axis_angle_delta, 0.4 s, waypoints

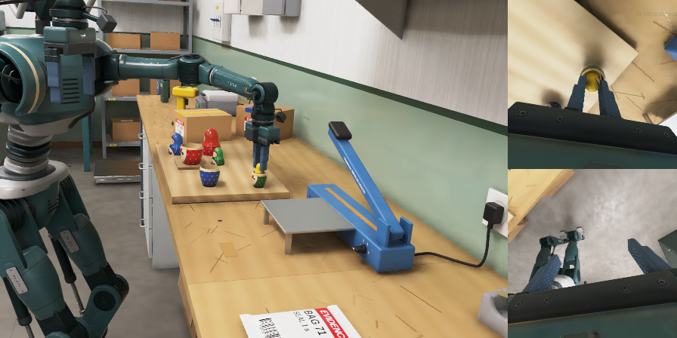R 313 -365 1222, 0 0 -100, 0 -100 0, 110. L 611 127 971, 0 0 -100, 71 -71 0, 21. Base. Camera 813 -1259 1373, -15 95 -28, 98 17 5

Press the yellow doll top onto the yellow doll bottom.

left position: -0.1 -0.1 0.0; rotation: 0.21 -0.12 -0.97 0.1; gripper: 3.6
base: 0.0 0.0 0.0
